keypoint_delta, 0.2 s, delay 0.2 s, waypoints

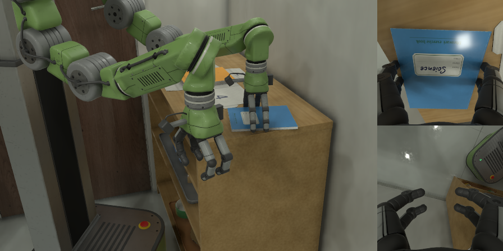R 5 470 752, -1 100 0, -54 0 84, 55, tips 18 -35 135, 18 35 135, -18 36 136, -18 -36 136. L 176 538 1140, 1 100 0, 0 0 100, 126, tips 19 84 141, 18 -84 141, -18 -84 140, -18 84 140. Base. Camera 545, -2 44 90, 100 5 0

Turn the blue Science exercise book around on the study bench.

R499500500505500495500502502t500499501i500501500m500500500r500500500 L465503492489499499505499500t500495502i500503501m500504502r500496502 B500500500
